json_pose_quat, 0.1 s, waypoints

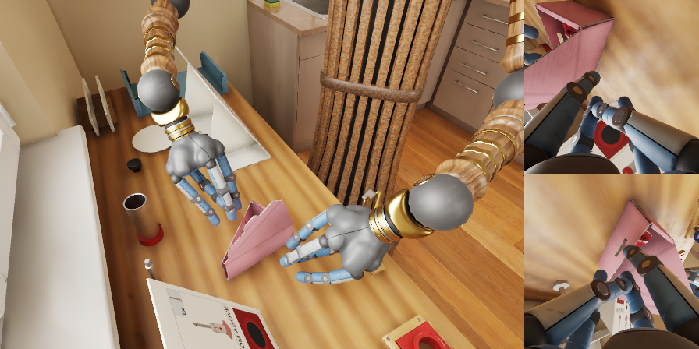R 690 -171 98, 20 52 -83, 26 79 55, 0, tips 0 27 160, 32 5 190, -1 35 190, -28 4 189. L 723 40 79, 14 -64 -75, -67 50 -55, 0, tips 0 -26 162, 32 -6 190, -1 -35 190, -32 -3 189. Base. Camera 1064 135 646, -64 -34 -69, -44 90 -4
{"right": {"position": [0.690, -0.171, 0.098], "rotation": [0.058, 0.157, 0.944, 0.284], "gripper": 0.000, "thumb": [0.000, 0.027, 0.160], "index": [0.032, 0.005, 0.190], "middle": [-0.001, 0.035, 0.190], "ring": [-0.028, 0.004, 0.189]}, "left": {"position": [0.723, 0.040, 0.079], "rotation": [0.066, 0.365, -0.863, 0.344], "gripper": 0.000, "thumb": [0.000, -0.026, 0.162], "index": [0.032, -0.006, 0.190], "middle": [-0.001, -0.035, 0.190], "ring": [-0.032, -0.003, 0.189]}, "base": [0.000, 0.000, 0.000]}

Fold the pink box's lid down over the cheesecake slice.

{"right": {"position": [0.687, -0.177, 0.090], "rotation": [0.043, 0.124, 0.944, 0.301], "thumb": [0.000, 0.029, 0.158], "index": [0.033, 0.004, 0.190], "middle": [-0.001, 0.033, 0.190], "ring": [-0.034, 0.004, 0.190]}, "left": {"position": [0.725, 0.032, 0.073], "rotation": [0.078, 0.358, -0.862, 0.349], "thumb": [0.000, -0.028, 0.160], "index": [0.032, -0.005, 0.190], "middle": [-0.001, -0.032, 0.190]}, "base": [0.000, 0.000, 0.001]}
